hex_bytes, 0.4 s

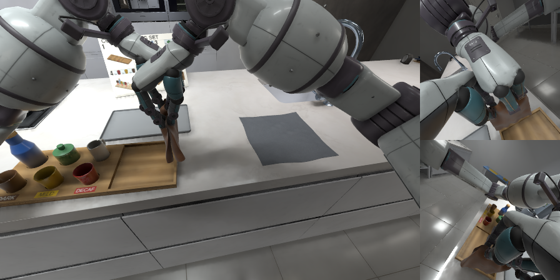R -111 233 335, 0 100 0, -99 0 -13, 0, tips 21 46 154, 30 65 155, 6 64 155. L -120 230 410, 0 100 0, -99 0 -12, 0, tips 23 -45 154, 32 -63 155, 5 -63 154. Base. Head 0 42. Camera 1361, 0 67 74, 100 0 0

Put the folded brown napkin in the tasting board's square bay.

800969AD97FA81681CFFF800800800800800800800800800800966AD38027F97E3FFF800800800800800800800800800800800800800800
